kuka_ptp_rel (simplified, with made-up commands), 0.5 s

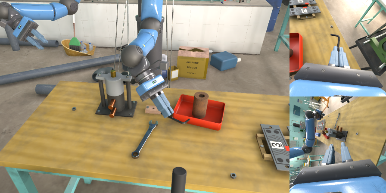R joints -2 29 75 62 -106 151, 562 -11 272, -19 85 -50, 65 -27 -71, 23. L joints 30 13 86 -41 -73 -115, 467 605 169, 4 75 -67, 100 2 7, 6. Torso joints 831. Base. Camera 953 963 662, -59 -56 -58, -68 73 -2

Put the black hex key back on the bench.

R: PTP_REL {A1 0.02, A2 0.03, A3 -0.07, A4 0.01, A5 0.00, A6 -0.04}
L: PTP_REL {A1 3.83, A2 7.53, A3 -17.32, A4 -0.60, A5 3.97, A6 4.21}
L: GRIP(0.0)
